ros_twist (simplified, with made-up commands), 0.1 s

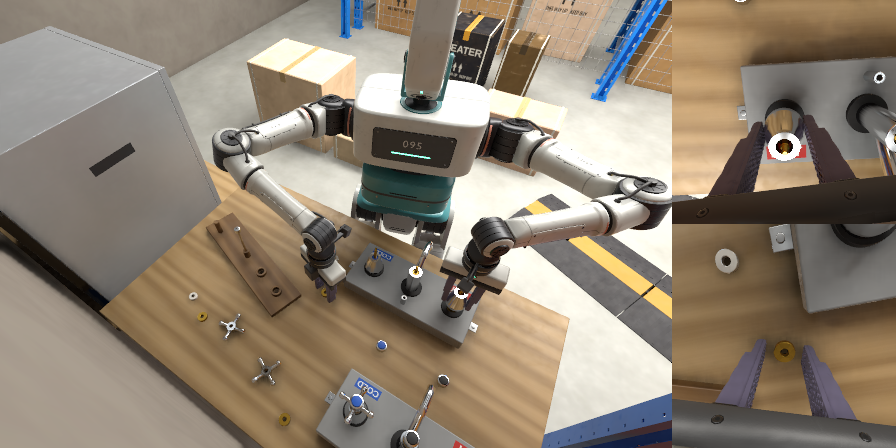R 437 -156 16, 0 0 -100, 59 81 0, 44. L 413 182 91, 0 0 -100, -20 -98 0, 47. Base. Camera 859 17 870, -60 -19 -78, -27 96 -3

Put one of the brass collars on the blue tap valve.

right_twist: {linear: {x: 0.000, y: 0.000, z: 0.000}, angular: {x: 0.00, y: 0.00, z: 0.00}}
right_gripper: {position: 0.016}
left_twist: {linear: {x: 0.001, y: 0.001, z: -0.025}, angular: {x: 0.00, y: 0.00, z: 0.00}}
left_gripper: {position: 0.036}
cmd_vel: {linear: {x: 0.000, y: 0.000}, angular: {z: 0.00}}
